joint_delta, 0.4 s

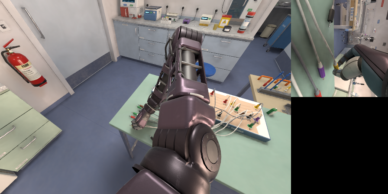R joints -49 118 -24 118 43 40 -55, 300 -268 879, 64 29 -71, -42 91 0, 0, tips 13 31 104, 13 50 105, 5 37 58, -8 34 52, -17 33 47. Torso joints 692. Base. Head -56 48. Camera 94 -70 1412, 37 -56 -74, -83 -55 0

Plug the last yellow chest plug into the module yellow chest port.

R544520463519504508505499t500504499i500496499m500500498r500500498l500501498 B500500500
